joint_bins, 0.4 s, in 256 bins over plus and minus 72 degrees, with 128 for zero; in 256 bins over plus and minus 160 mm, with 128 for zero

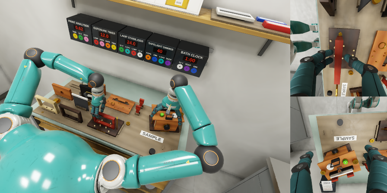R joints 138 98 -83 107 116 -107 -48, 427 -346 226, 0 0 -100, 0 100 0, 126, tips 0 -75 146, 12 74 147, -12 74 147. L joints 143 53 -91 115 -61 77 87, 384 24 124, -3 -2 -100, 100 0 -3, 27, tips 0 22 146, 12 -21 146, -12 -21 147. Torso joints 379. Base. Camera -101 -327 823, 72 15 -68, 32 -94 13

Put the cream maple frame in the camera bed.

128 128 128 128 128 128 128 255 128 128 128 128 128 128 128 128 128 131 129 131 125 132 133 126 56 128 128 128 128 128 128 128 128 128 128 128 128 128
